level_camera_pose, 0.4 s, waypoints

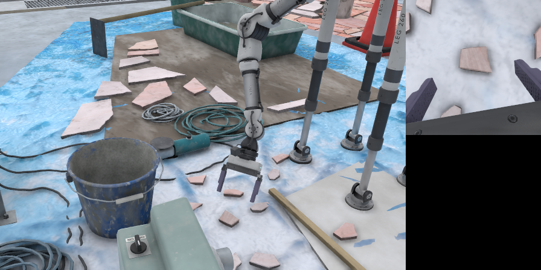R 138 831 1104, -27 80 -53, -89 1 46, 110. Camera 917, 2 48 88, 100 -3 0
R534708526473580447411501546110

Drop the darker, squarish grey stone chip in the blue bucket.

R530724516473581447411501546084
